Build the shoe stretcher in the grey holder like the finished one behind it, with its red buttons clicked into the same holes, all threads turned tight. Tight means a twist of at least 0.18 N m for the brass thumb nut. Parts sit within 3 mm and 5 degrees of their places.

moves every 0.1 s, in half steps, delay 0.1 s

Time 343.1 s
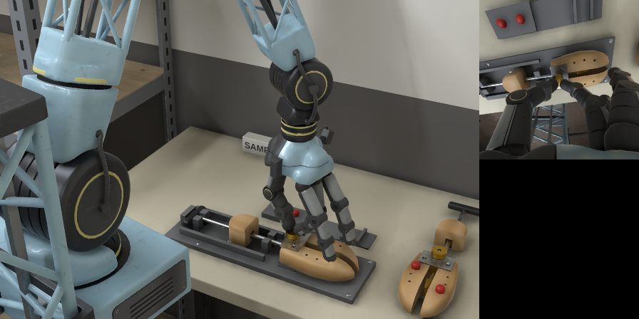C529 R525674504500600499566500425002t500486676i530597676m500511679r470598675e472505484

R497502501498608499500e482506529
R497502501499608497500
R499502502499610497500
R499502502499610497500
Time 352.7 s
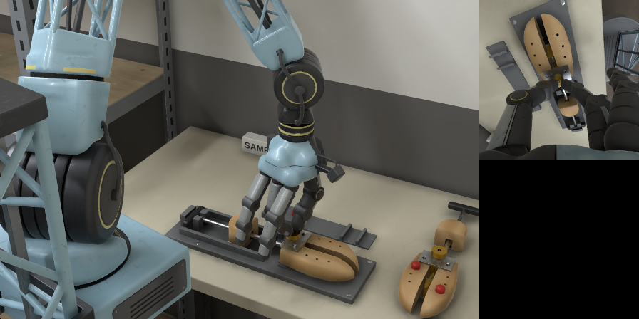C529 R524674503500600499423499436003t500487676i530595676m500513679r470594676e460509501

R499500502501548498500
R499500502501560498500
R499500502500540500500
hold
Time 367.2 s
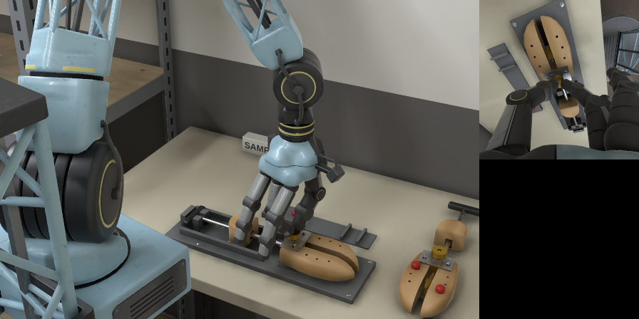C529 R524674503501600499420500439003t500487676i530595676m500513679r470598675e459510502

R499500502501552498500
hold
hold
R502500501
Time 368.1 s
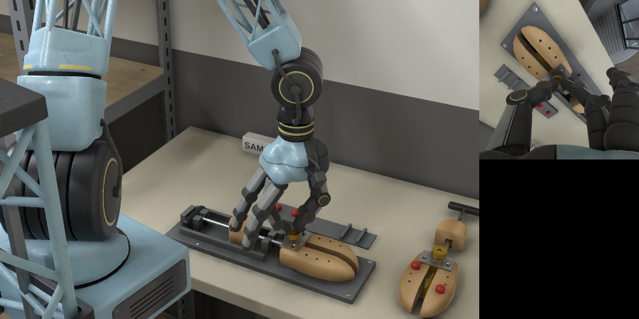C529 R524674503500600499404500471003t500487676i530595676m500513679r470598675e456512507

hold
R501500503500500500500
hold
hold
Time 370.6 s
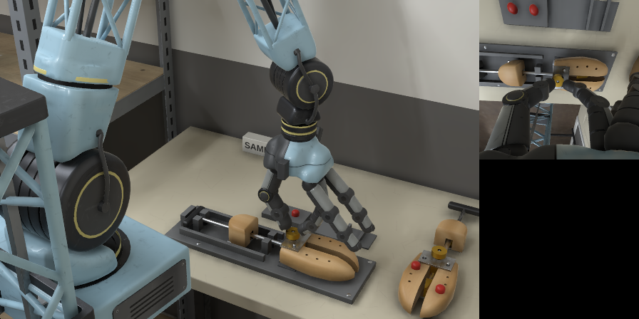C529 R525674504500600499587500451012t500481676i530624657m500516678r470623659e473505484

R501500498500504500500t500506500m500495500
R500500500500506500500t500506500m500495500
R500500500500510500500t500501500m500495500
R500500500501520498500t500507497i500498502m500491496r500501499
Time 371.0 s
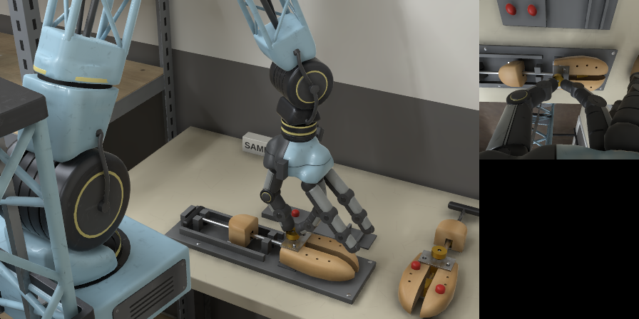C529 R525674504500600499585500448003t500486677i530624657m500512678r470622659e473504484

R501502498501536498500t500512494i500493506m500482491r500498502
R500502500500566500500t500518491m500475486r500494505
R500500500500592500500i500492506r500492507
R500500500499606497500i500492506r500491507
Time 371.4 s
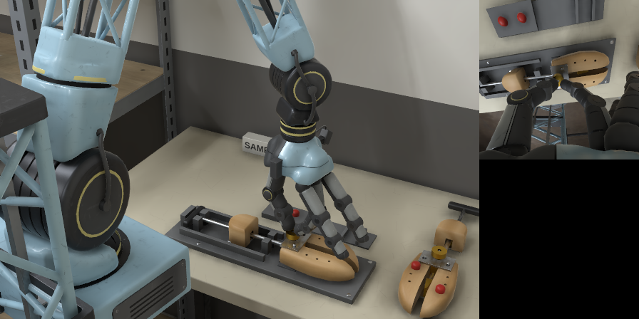C529 R525674504500600500575500433002t500487677i530621660m500512679r470620661e472505485

R498500499499608497500i500492506r500493505
R500502500499592497500i500492505r500495503
R502502501498564499500i500492505r500497502
R500500500500544500500i500492505r500496502
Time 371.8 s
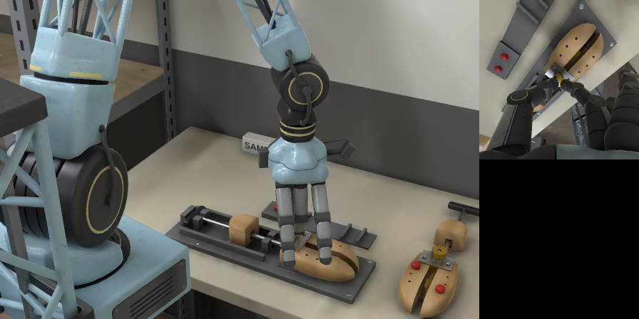C529 R524674504500600500506500400002t500487676i530611668m500512678r470610669e467506492

R500500500500538500500i500492505r500495503
R500500500500488500500i500492505m500473486
Ri500494503r500495503
hold
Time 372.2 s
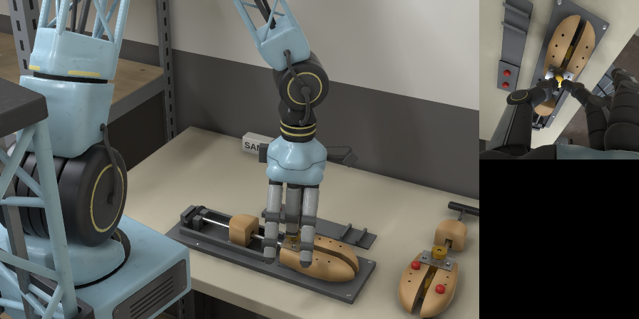C529 R524674504500600500487500401003t500487676i530601674m500513679r470605672e466507494

hold
Ri500498501r500498501
R500500500500516500500
R500500500500548500500
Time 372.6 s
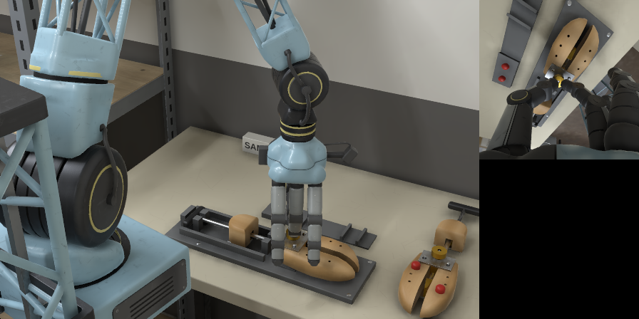C529 R525674504500600500495500400003t500487676i530597675m500513679r470601674e466506493

R500500500500560500500
R500500500498540499500
hold
hold
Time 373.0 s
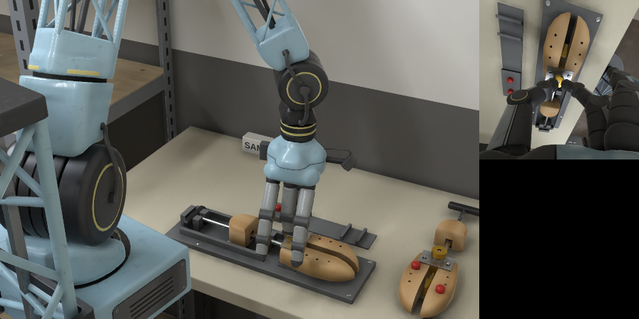C529 R524674504500600500467500406003t500487676i530596676m500514679r470600674e464507496

hold
R500500500500516500500
R499500502501530498500
R499500502500526500500
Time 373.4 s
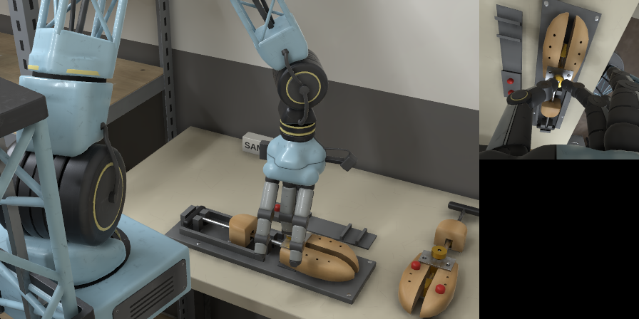C529 R524674504500600499465499406003t500487676i530596676m500514679r470600674e464508497

hold
hold
hold
R500500500501518498500
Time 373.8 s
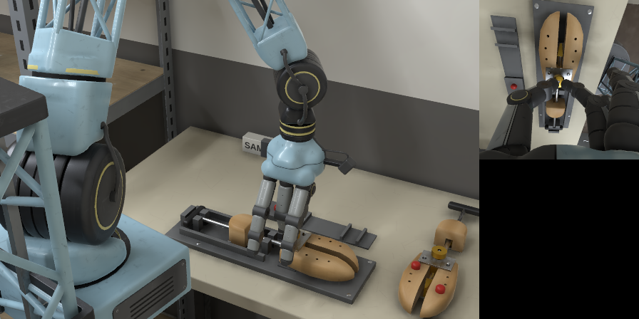C529 R524674504500600499452499412003t500487676i530596676m500514679r470600674e463508498

R500500500501532498500
R499500502500526500500
R499500502500512500500
hold
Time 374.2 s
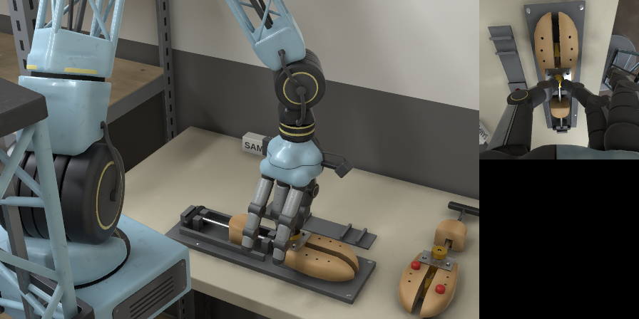C529 R524674504500600499440500420002t500488676i530596676m500513679r470600674e462509499

hold
R500498500500524500500
R500498500500544500500
R499498502500538500500
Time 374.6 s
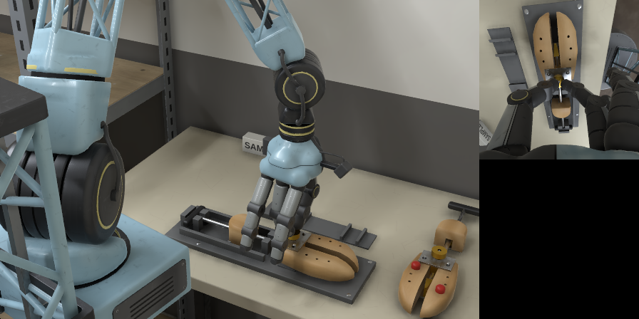C529 R524674504500600500435500424002t500488676i530596676m500513679r470600674e461509500

R499500502500518500500
hold
hold
Rt500512495i500501499m500479491
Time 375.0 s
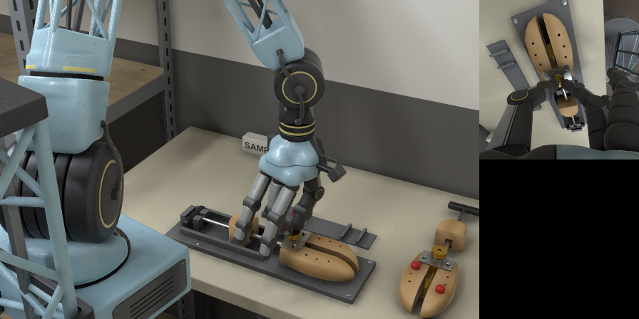C529 R524674504500600499424499435003t500488676i530596676m500514679r470600674e460510502

Rt500492504i500509495m500500501r500507496
R500500500t500457509i500517490m500528506r500513491
Rt500433504i500521488m500563503r500515490
Rt500430500i500519487m500562500r500515489
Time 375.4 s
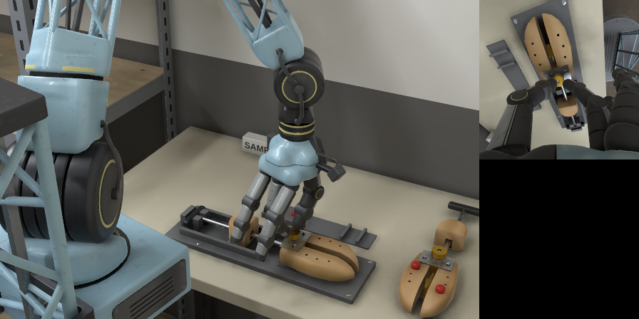C529 R524674504500600499423499436031t500472682i530607670m500526683r470608669e460510502

Rt500453493i500514489r500514490
Rt500474493m500527493
Rt500486495
Rt500492497r500501499
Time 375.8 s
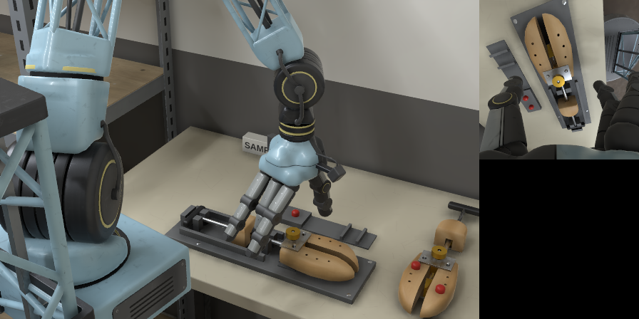C529 R524674504500600499423499436147t500414679i530623658m500584680r470624658e460510502

R500492500t500499498m500498499
R500480500t500504499m500492500
R500466507500486500500t500508499m500489500
R499456521500462500500t500509499m500489500
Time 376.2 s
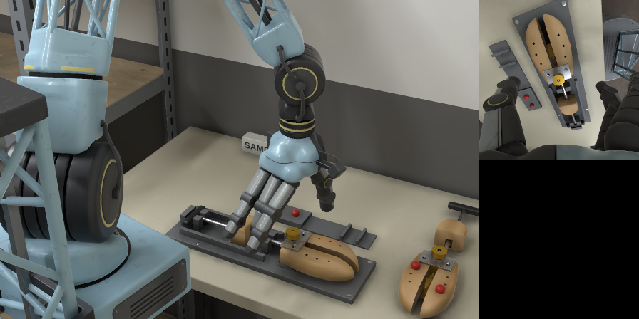C529 R524673504500600499423499436150t500412677i530624657m500585678r470623658e459509501

R497460534500438500500t500510499m500489499
R494478543500420500500t500508499m500489499
R495496549500412500500t500507500m500489500
R496508552499410502500t500506500m500490500
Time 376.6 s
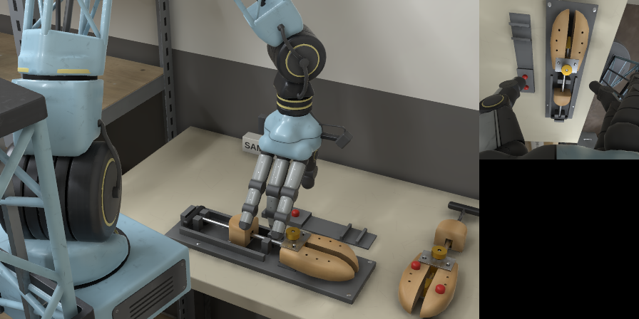C529 R523666511500600500460500408121t500424676i530624657m500569678r470623659e455505494

R497512550501410503500t500507500m500489500
R495518549502410501500t500508500m500489500
R495520549502410501500t500509499m500488500
R494522551502408501500t500509499m500488499
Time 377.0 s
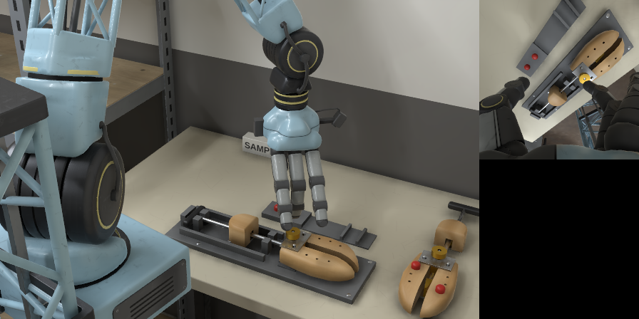C529 R523668520500600499515499401104t500430676i530624657m500558678r470623659e460506495

R494524551502410501500t500509500m500488494
R495528549502410501500t500509500m500488489
R495530549502410501500t500510500m500489485
R495534549502410501500t500510500m500490488
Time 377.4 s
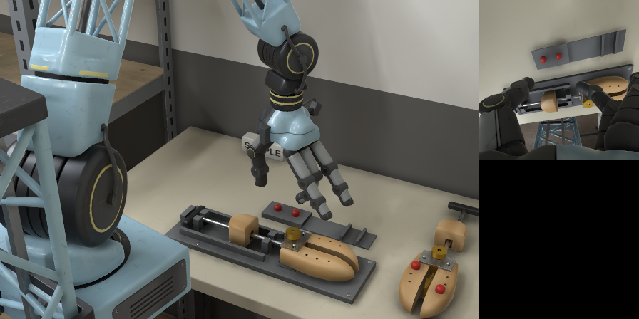C529 R521673531500600500577500436075t500441676i530624657m500540670r470623659e465509498

R497538546502416501500t500510499m500491493
R495542542502422501500t500510493m500490497
R497542534502438501500t500511488m500494499
R497540519502462501500t500511484m500495499
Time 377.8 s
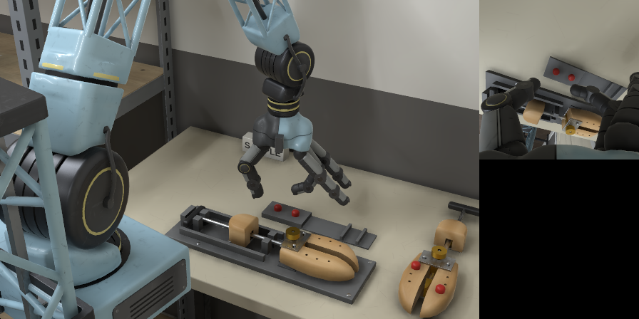C529 R521681541500600500599500488051t500454673i530624657m500528660r470623659e474513503

R499530509502482501500t500510488m500497500
R500516504t500510493m500497500
Rt500508497
Rt500506500
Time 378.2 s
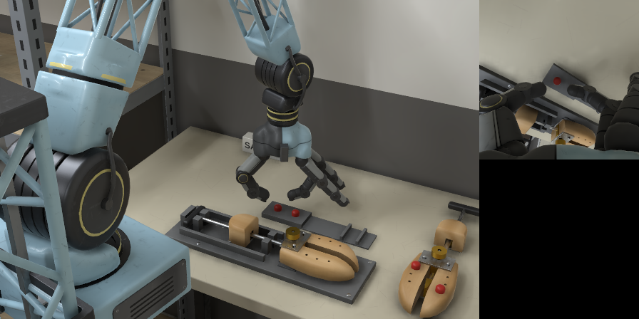C529 R521686543500600500600500501036t500466658i530624657m500524660r470623659e479517506

Rt500505500
Rm500499499
R498508499501500498500t500501500m500500501
R497516498m500499500
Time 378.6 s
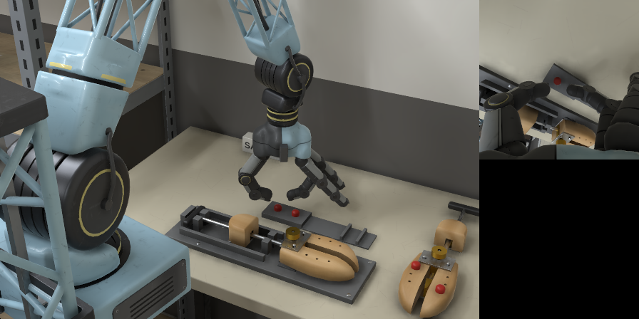C529 R521686543500600501600500501028t500472658i530624657m500523660r470623659e479517506

R497522498t500503499i500497503m500494498r500499500
R498522499t500502500i500501500m500501500r500502498
R500518500m500502500r500503497
R500512500i500501499m500503501
